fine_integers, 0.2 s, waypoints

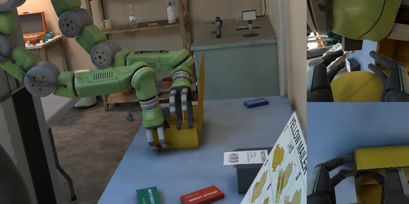R 468 -120 11, 14 5 -99, 0 100 5, 11, tips 18 -14 129, 18 13 129, -18 13 130, -18 -13 129. L 544 -142 115, 6 -85 -53, 4 53 -85, 62, tips 18 35 145, 18 -42 145, -18 -43 145, -18 35 145. Base. Camera 766 -1410 594, -22 93 -30, 97 19 -13
46763,-12036,1115,-15,29990,803,1103,1784,-1401,12940,1842,1301,12909,-1842,1327,12955,-1842,-1288,12867,54449,-14244,11513,64,26849,-14839,6191,1842,3541,14454,1842,-4250,14508,-1842,-4277,14540,-1842,3490,14469,0,0,0

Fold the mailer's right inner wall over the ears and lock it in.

46879,-12065,1028,-14,30017,809,1081,1784,-1392,12933,1842,1264,12902,-1842,1241,12940,-1842,-1182,12818,54152,-14217,10248,34,26957,-14973,7657,1842,5050,14557,1842,-4285,14510,-1842,-4295,14468,-1842,6047,14470,9,1,2
